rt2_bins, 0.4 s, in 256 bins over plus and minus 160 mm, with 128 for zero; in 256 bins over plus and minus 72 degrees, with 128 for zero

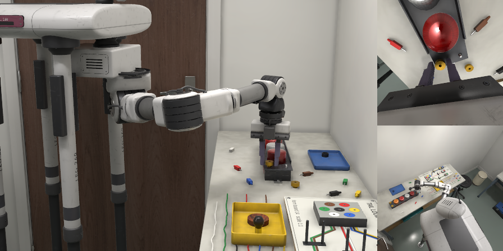R 659 73 916, 0 -2 -100, 100 7 0, 30. Base. Camera 906 -1405 1389, -31 92 -24, 95 32 0

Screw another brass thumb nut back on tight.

0 128 128 128 128 129 219 184 128 128 128
